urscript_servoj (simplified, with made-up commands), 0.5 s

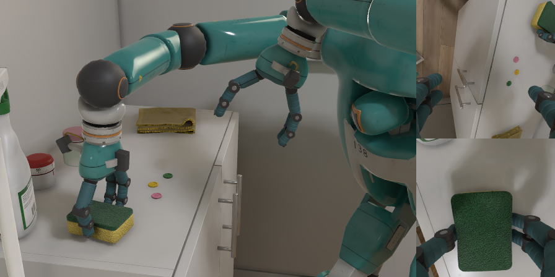R joints 107 43 -71 60 -98 90 4, 660 -176 29, 5 -10 -99, -82 -57 1, 56, tips 0 -38 145, 12 35 147, -12 35 146. L joints 126 34 -71 118 -98 81 77, 384 -112 160, 29 -28 -91, 74 -53 40, 110, tips 0 64 146, 12 -62 147, -12 -63 147. Torso joints 385. Camera 895 457 429, -54 -75 -37, -81 58 1
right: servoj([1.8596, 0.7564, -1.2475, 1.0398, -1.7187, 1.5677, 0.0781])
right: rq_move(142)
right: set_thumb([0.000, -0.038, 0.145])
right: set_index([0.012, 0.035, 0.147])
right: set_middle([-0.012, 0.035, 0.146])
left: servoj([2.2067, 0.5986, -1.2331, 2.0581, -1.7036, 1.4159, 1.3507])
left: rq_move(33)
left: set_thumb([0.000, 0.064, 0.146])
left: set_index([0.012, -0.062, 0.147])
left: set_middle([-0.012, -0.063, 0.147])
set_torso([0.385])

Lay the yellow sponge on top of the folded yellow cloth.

right: servoj([1.9106, 0.7961, -1.2277, 1.0771, -1.6908, 1.6347, 0.0840])
right: rq_move(171)
right: set_thumb([0.000, -0.036, 0.146])
right: set_index([0.012, 0.034, 0.147])
right: set_middle([-0.012, 0.033, 0.146])
left: set_index([0.012, -0.063, 0.147])
